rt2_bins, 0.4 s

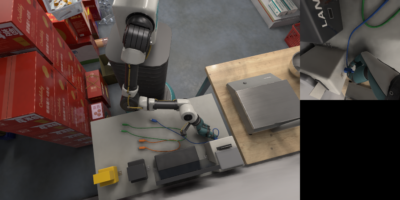R 454 -456 899, 94 -33 -5, -6 -2 -100, 0, tips 11 40 123, 16 62 126, 7 45 62, -10 43 56, -22 42 51. Base. Camera 150 -656 1844, -8 36 -93, 99 15 -3

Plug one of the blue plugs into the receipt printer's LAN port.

0 128 128 128 128 128 128 255 125 101 140 123 153 141 128 127 133 128 126 132 128 127 131 128 128 128
